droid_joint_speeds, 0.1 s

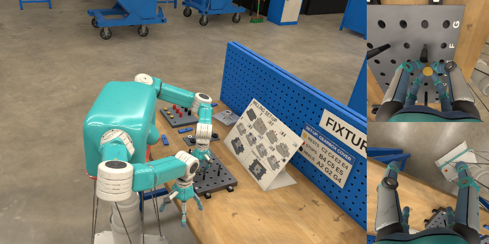R joints 123 101 -124 140 -79 72 133, 289 -358 166, -1 0 -100, -17 98 0, 126, tips 0 -73 123, 72 0 123, 0 72 123, -72 0 123. L joints 74 20 -68 101 -105 96 -14, 361 -2 68, 0 0 -100, -29 -96 0, 16, tips 0 15 123, 15 0 123, 0 -14 123, -15 0 123. Torso joints 450. Base. Camera 287 -1224 1079, -1 85 -53, 100 5 6

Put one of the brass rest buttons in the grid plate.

[0.00, -0.01, 0.00, 0.00, 0.00, 0.00, 0.00, 0.00, 0.000, 0.000, 0.000, 0.000, 0.000, 0.000, 0.000, 0.000, 0.000, 0.000, 0.000, 0.000, -0.04, 0.04, -0.03, -0.04, -0.04, -0.05, -0.09, 0.99, 0.000, 0.000, 0.000, 0.000, 0.000, 0.000, 0.000, 0.000, 0.000, 0.000, 0.000, 0.000, 0.000, 0.000, 0.000, 0.00]
